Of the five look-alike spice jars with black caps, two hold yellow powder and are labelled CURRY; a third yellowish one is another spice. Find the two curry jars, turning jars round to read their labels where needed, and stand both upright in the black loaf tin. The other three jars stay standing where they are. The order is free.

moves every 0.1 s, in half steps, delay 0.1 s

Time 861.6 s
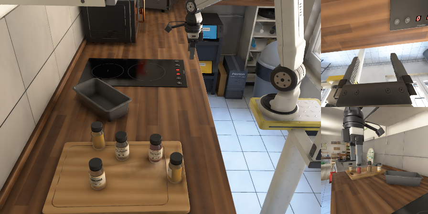C536 R535630529500600500499500600068

hold
R499502485
R495504462
R489506432
R485510405500500502500
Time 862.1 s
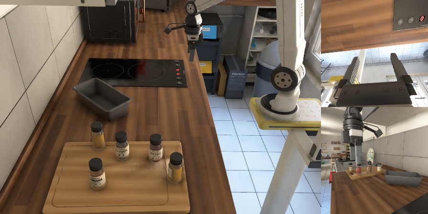C536 R534631523500600500499500600068

R484512389499500504500
R483512382
R482512380499500504500
R482512380499500504500
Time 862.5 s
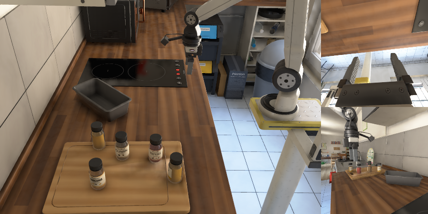C536 R530633499498600500499500600068

R483512382499500504500
R483514382499500504500
R482514380499500504500
R482514380499500504500
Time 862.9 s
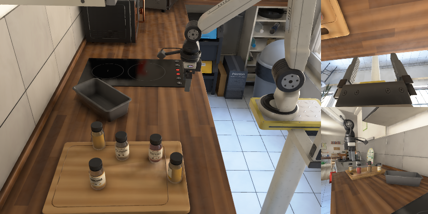C536 R527636474495600501499499600068

R482514380499500504500
R482514380497500504500
R482514380497500504500
R479516381499500504500
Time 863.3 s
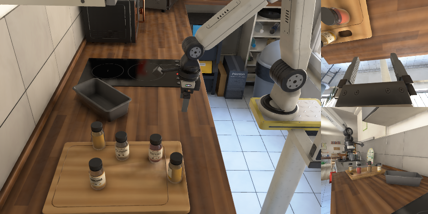C536 R523639448493600500499500600068

R479518381499500504500
R482518380
R482518386500500502500
R484518399
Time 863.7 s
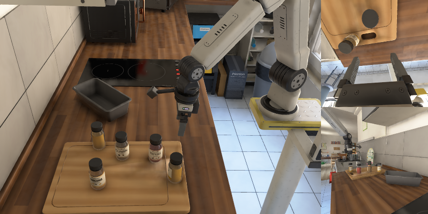C536 R519643423491600500499499600068

R488516420498500502500
R491514443
R493508466
hold
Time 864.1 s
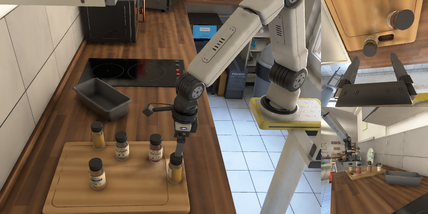C536 R517646407490599500499500600068

R498500498
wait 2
R502508498
R506522491
R504536491
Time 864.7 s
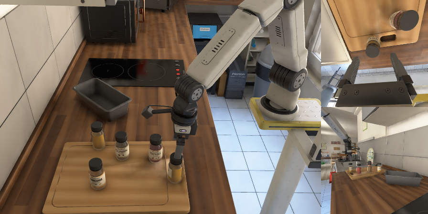C536 R517647406490599499499500600068

R499546496
R496544499
R496534499
R498518500
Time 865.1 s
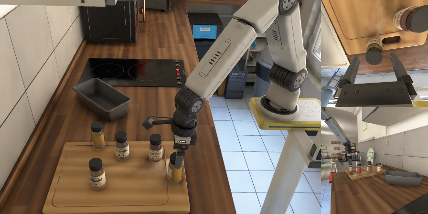C536 R517656405490599500499500600068

R498506500
hold
R500500500500500500460
R500500500500500500460
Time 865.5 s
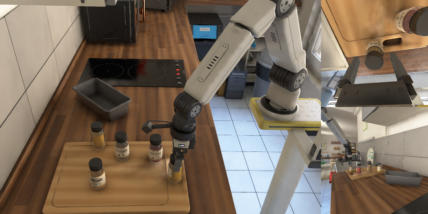C536 R516658405490599500499500600068

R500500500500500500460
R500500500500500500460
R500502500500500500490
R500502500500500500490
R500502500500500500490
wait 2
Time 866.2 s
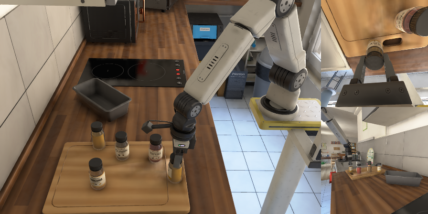C536 R516658405490599500499500600036

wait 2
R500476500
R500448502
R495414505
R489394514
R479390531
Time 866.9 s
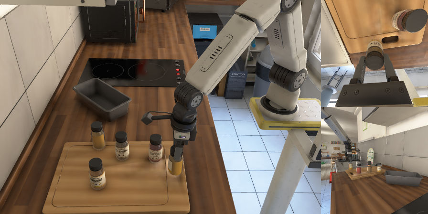C536 R516648406490599499499500600037

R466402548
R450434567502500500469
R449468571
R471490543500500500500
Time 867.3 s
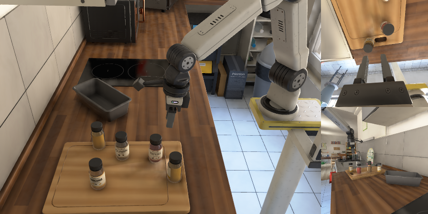C536 R509628415489599500499500600024

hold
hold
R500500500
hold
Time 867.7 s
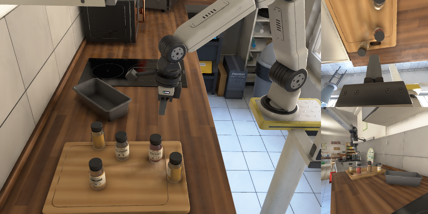C536 R505626421489599500499500600000

hold
R511512488500500500540
R522526472500500500540
R533544456500500500540
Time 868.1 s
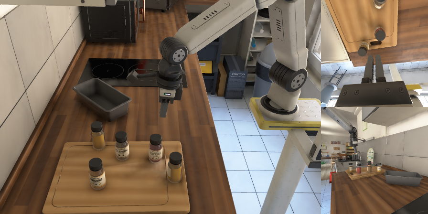C536 R507628419489599500499500600015

R542556445500500500540
R541560447500500500524
R535554456
R524544470
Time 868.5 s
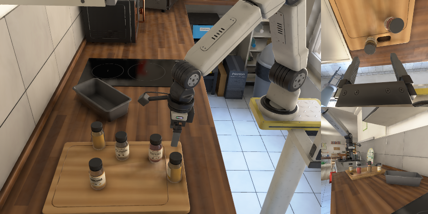C536 R515639408489599500499500600068

R516532481
R508516491
hold
R500500500
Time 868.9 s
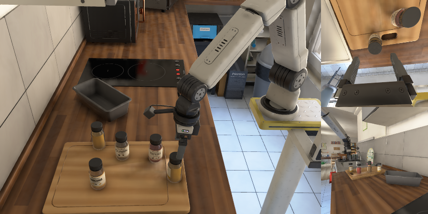C536 R518645405489599500499500600068

hold
R498504500
R496516501
R493532503
R493544503
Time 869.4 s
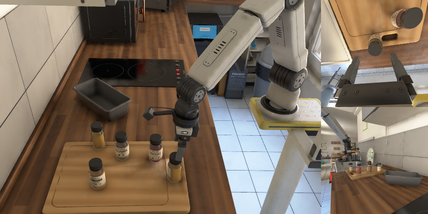C536 R517647405489599500499500600068

R494550501
R496542501
R498528500
R498514500
